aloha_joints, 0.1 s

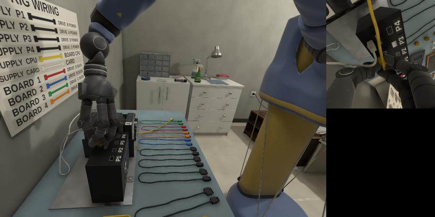R joints 145 55 93 82 67 23 69, 272 -1047 971, 43 6 -90, 41 87 26, 0, tips 0 -9 176, 15 16 178, -15 2 176. Torso joints 684. Base. Camera 622 -898 1231, -91 9 -41, 6 100 7
[2.528, 0.953, 1.624, 1.430, 1.168, 0.393, 1.203, 0.00, 0.000, -0.009, 0.176, 0.015, 0.016, 0.178, -0.015, 0.002, 0.176, 0.684, 0.000, 0.000, 0.000]

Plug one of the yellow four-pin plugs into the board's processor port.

[2.531, 0.950, 1.621, 1.429, 1.171, 0.395, 1.207, 0.00, 0.000, 0.005, 0.168, 0.015, 0.002, 0.173, -0.015, -0.006, 0.172, 0.684, 0.000, 0.000, 0.000]
